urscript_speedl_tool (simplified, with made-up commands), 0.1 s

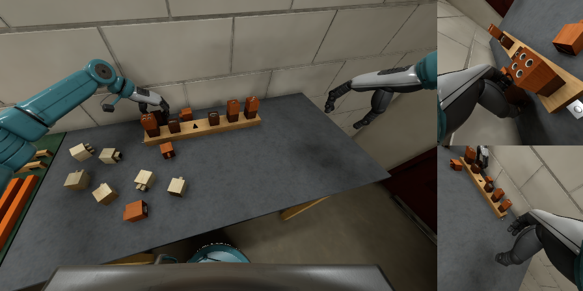R 329 256 295, 0 100 0, -56 0 83, 59, tips 15 9 124, 21 84 125, 4 84 125. L -250 404 467, -5 98 17, -96 0 -28, 44, tips 15 -14 124, 21 -80 125, 4 -66 125. Base. Camera 459, 0 79 61, 100 0 0

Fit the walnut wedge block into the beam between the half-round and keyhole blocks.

right: speedl(in_tool([0.000, 0.000, 0.000, 0.00, 0.00, 0.00]), a=5)
right: rq_move(98)
right: set_thumb([0.000, 0.000, 0.000])
right: set_index([0.000, 0.000, 0.000])
right: set_middle([0.000, 0.000, 0.000])
left: speedl(in_tool([-0.004, -0.003, -0.048, 0.00, 0.00, 0.00]), a=5)
left: rq_move(178)
left: set_thumb([0.000, 0.000, 0.000])
left: set_index([0.000, 0.000, 0.000])
left: set_middle([0.000, 0.000, 0.000])
set_base([0.000, 0.000, 0.00])
